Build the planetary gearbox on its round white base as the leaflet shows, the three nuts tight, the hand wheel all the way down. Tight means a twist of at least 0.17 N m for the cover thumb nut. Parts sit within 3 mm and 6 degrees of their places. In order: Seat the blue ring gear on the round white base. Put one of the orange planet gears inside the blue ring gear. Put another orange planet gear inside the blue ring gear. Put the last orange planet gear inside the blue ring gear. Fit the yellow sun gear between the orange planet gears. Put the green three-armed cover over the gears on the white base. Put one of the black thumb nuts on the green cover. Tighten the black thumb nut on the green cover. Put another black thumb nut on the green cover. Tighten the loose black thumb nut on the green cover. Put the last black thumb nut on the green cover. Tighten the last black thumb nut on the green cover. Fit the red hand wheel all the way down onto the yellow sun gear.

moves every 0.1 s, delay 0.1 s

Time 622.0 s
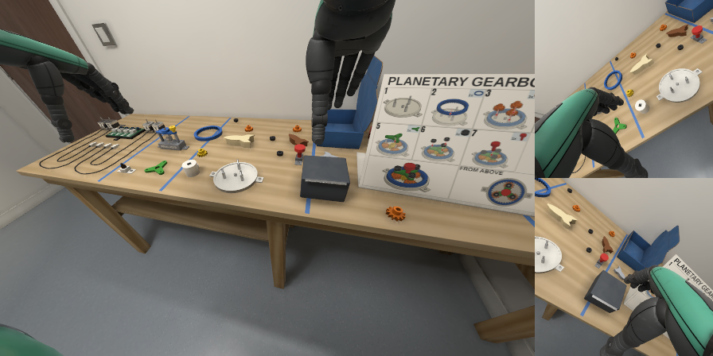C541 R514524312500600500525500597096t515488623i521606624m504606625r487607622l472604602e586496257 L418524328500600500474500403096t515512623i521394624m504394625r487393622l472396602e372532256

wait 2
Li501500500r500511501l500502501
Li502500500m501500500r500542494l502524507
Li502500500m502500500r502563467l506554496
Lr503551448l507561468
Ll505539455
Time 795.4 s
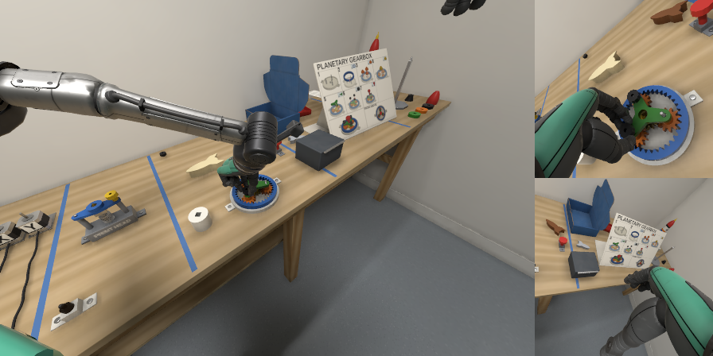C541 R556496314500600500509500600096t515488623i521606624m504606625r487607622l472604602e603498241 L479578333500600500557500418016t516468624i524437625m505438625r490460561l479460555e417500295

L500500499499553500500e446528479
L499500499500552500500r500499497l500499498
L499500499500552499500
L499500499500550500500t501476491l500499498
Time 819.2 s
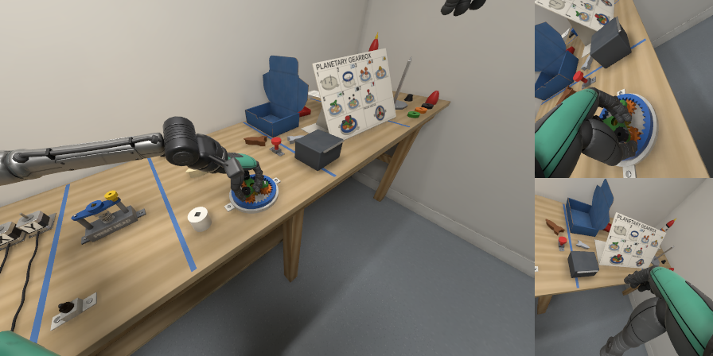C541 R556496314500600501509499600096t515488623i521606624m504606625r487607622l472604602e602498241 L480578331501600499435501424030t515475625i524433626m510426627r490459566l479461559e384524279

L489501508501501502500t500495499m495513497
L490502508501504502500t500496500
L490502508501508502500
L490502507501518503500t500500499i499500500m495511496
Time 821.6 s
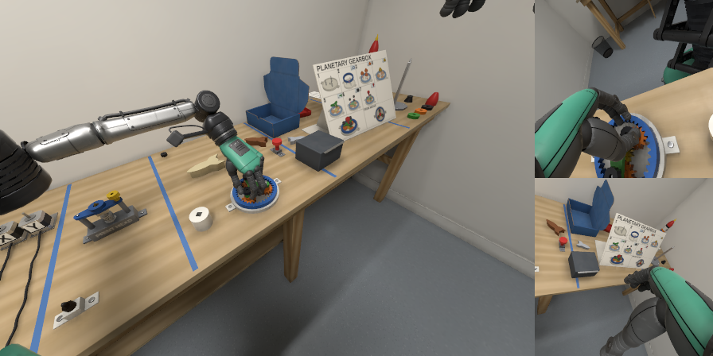C541 R556496314500600501509499600096t515488623i521606624m504606625r487607622l472604602e603498241 L479578334500600501420500560031t523475624i524429625m506429625r490460562l479461556e402526295

L500499499t498495500r500500502l500500502
Lt503487500r500500502
Lt505488500r500500502l500500501
hold
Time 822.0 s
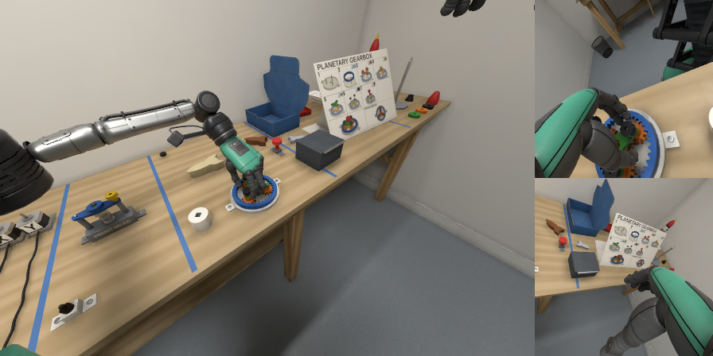C541 R556496314500600500509500600096t515488623i521606624m504606625r487607622l472604602e603498241 L479578334500600500420500560042t512485624i524428625m506429625r490460565l479461559e402526294

hold
hold
hold
L500498500
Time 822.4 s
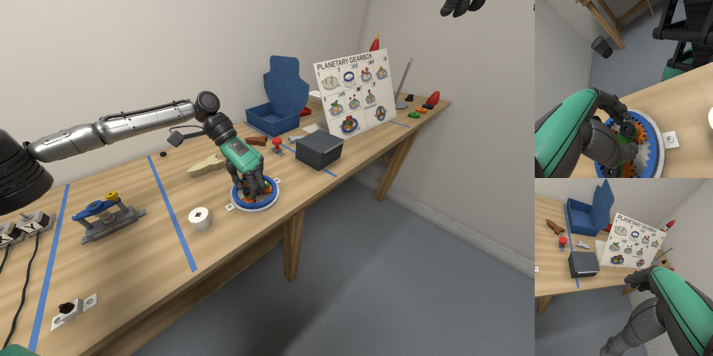C541 R556496314500600500509500600096t515488623i521606624m504606625r487607622l472604602e603498241 L478578334500600500420500561036t515479624i524428625m506429625r490460566l478461559e402526294

L500493500
L500485500
L492481505500494500500
L479483514500486500500
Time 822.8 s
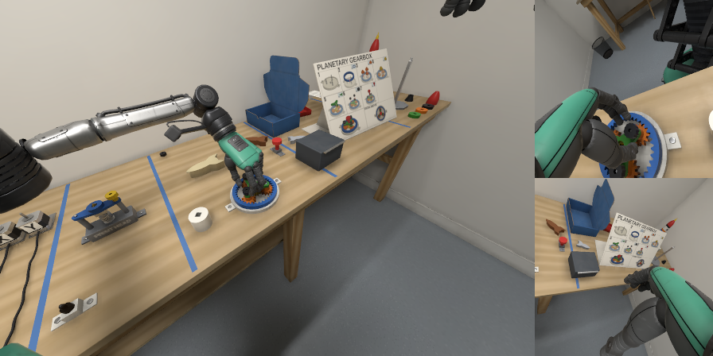C541 R556496314500600500509500600096t515488623i521606624m504606625r487607622l472604602e603498241 L478574334500600500420500560036t515479624i524428625m506429625r490460566l478461559e402526294

L465487524501477500500
L455491531501470500500e476497481
L452494533500466500500e477498480
L454496532500465500500e479501480
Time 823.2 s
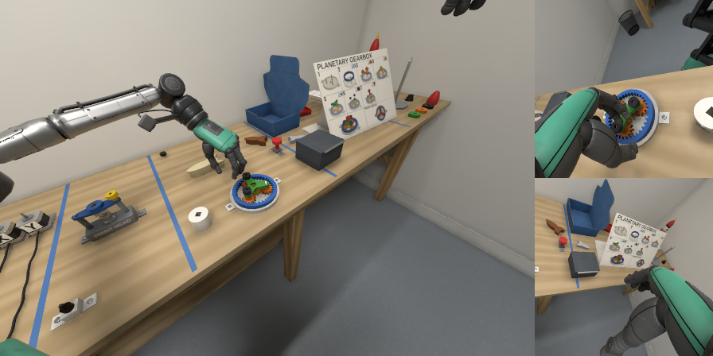C541 R556495314500600500509500600096t515488623i521606624m504606625r487607622l472604602e603498241 L463569345500600500404500527036t515479624i524428625m506429625r490460566l478461559e394524288

L456496530501465500500e482500482
L458498528501465501500
L460498527501465501500
L461499527501465500500
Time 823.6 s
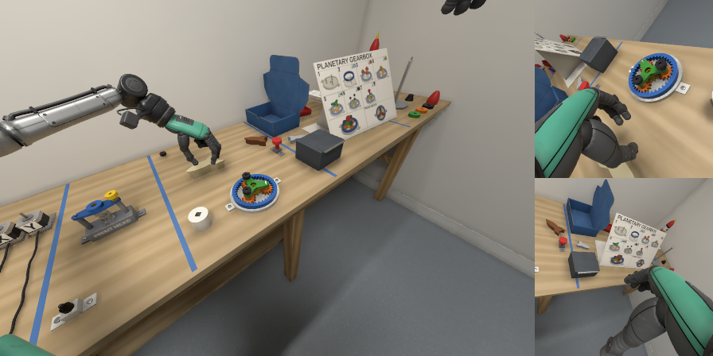C541 R556495314500600500509500600096t515488623i521606624m504606625r487607622l472604602e603498241 L444568358500600500403500476036t515479624i524428625m506429625r490460566l478461559e386524280

L462499527501465500500
L462499526500465500500
L462499526500466501500
L461500527501466501500
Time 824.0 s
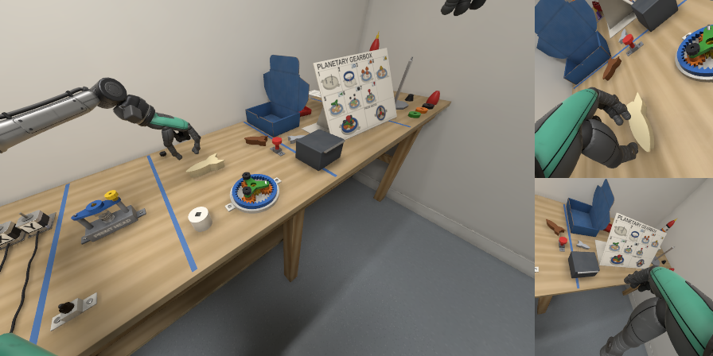C541 R556495314500600500509500600096t515488623i521606624m504606625r487607622l472604602e603498241 L428567369501600500428500431036t515479624i524428625m506429625r490460566l478461559e383525276

L461501528501465501500e501495501
L460501528501465501500
L459501529501465501500
L457502530501465501500
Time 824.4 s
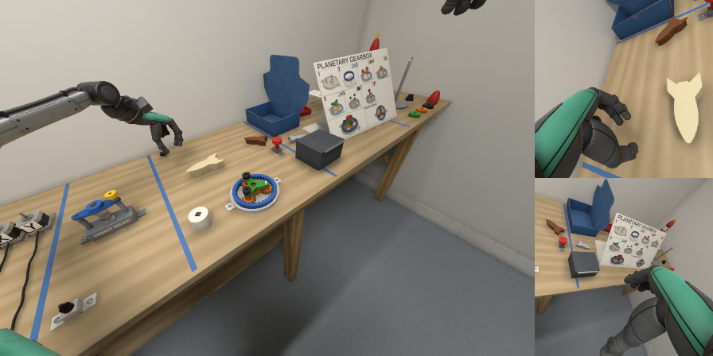C541 R556495314500600500509500600096t515488623i521606624m504606625r487607622l472604602e603498241 L411568381500600500471500404036t515479624i524428625m506429625r490460566l478461559e383524276

L456503531501466501500
L455505532501468501500
L460507529500472501500e530497528
L468510524500477502500
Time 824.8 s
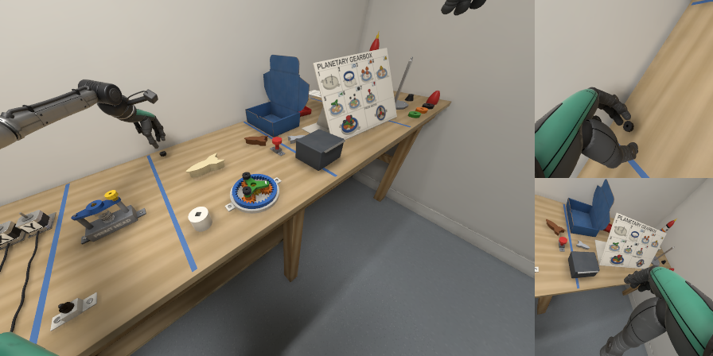C541 R556495314500600500509500600096t515488623i521606624m504606625r487607622l472604602e603498241 L392570395501600500519500402036t515479624i524428625m506429625r490460566l478461559e390523284

L480511515501485502500
L492514506
L499511502
L501505500
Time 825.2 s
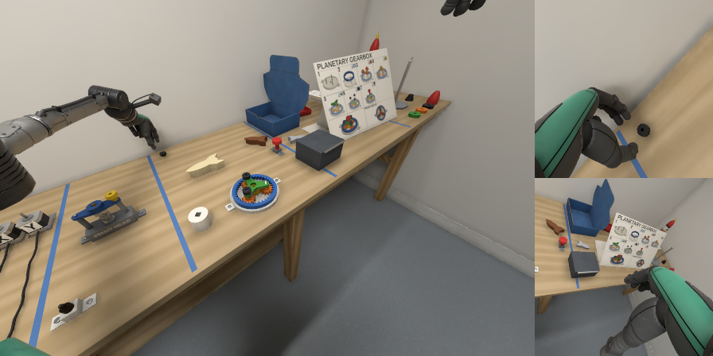C541 R556496314500600500509500600096t515488623i521606624m504606625r487607622l472604602e603498241 L385575400500600501536500407036t515479624i524428625m506429625r490460566l478461559e399524292

hold
hold
hold
hold
L495499496500498500500
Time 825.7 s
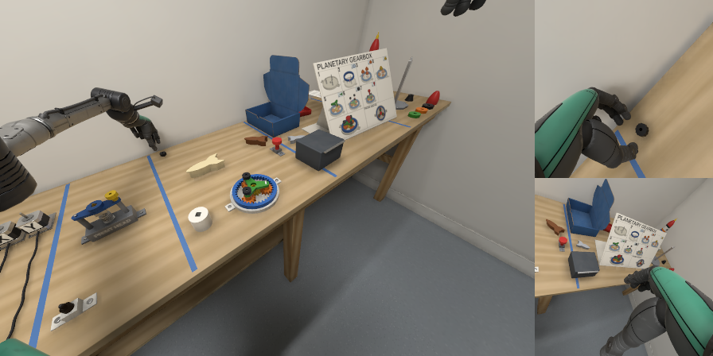C541 R556496314500600500509500600096t515488623i521606624m504606625r487607622l472604602e603498241 L385576400500600501536501407036t515479624i524428625m506429625r490460566l478461559e399525292

L489498493500495500500
L483496489500492500500
L480495486500489500500
L479495486499489500500
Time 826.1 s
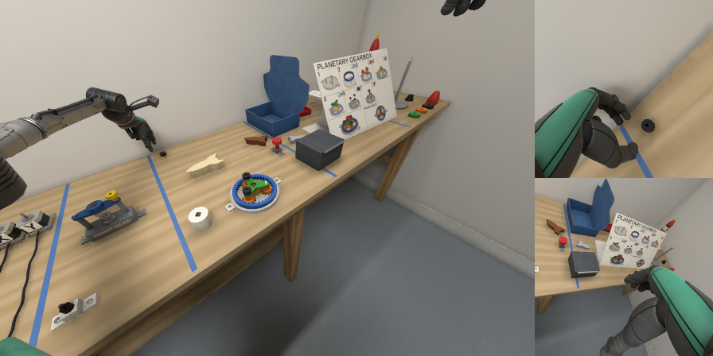C541 R556496314500600500509500600096t515488623i521606624m504606625r487607622l472604602e603498241 L381575398500600501542501409036t515479624i524428625m506429625r490460566l478461559e397524290

L482497488499490500500
L486497491500493500500
L490498493500496500500
L495499496
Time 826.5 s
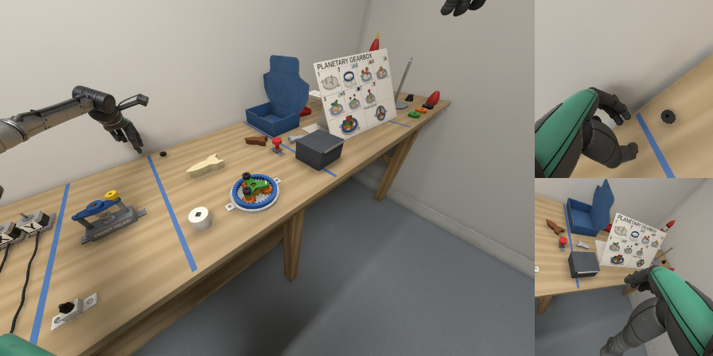C541 R556496314500600500509500600096t515488623i521606624m504606625r487607622l472604602e603498241 L373574393500600500555500416036t515479624i524428625m506429625r490460566l478461559e393523287

hold
hold
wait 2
B501499500
B505496500
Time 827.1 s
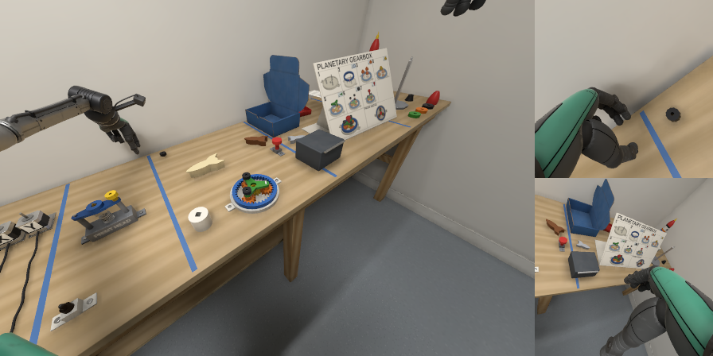C541 R556496314500600500509500600096t515488623i521606624m504606625r487607622l472604602e603498241 L372573392500600500556500417036t515479624i524428625m506429625r490460566l478461559e392523286

B513490499
B521484498
B526480498
B527479499
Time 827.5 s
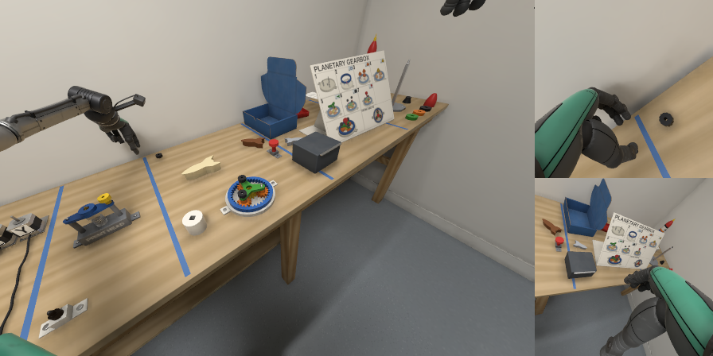C541 R556495314500600501509499600096t515488623i521606624m504606625r487607622l472604602e604498241 L372574392500600500556500417036t515479624i524428625m506429625r490460566l478461559e393524287

B524481499
B518486499
B509494499
hold
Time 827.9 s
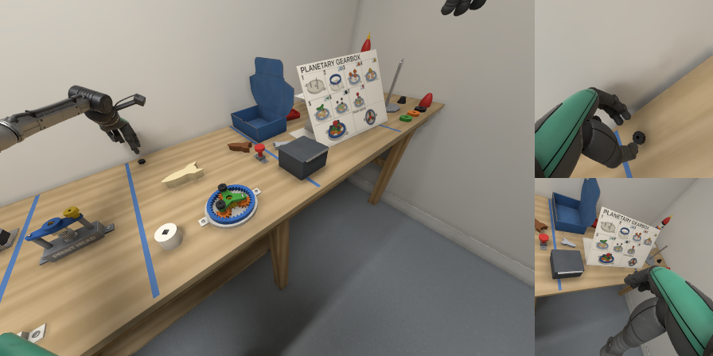C541 R556496314500600500509500600096t515488623i521606624m504606625r487607622l472604602e602498240 L372573392499600500556500417036t515479624i524428625m506429625r490460566l478461559e391523285

hold
hold
hold
hold
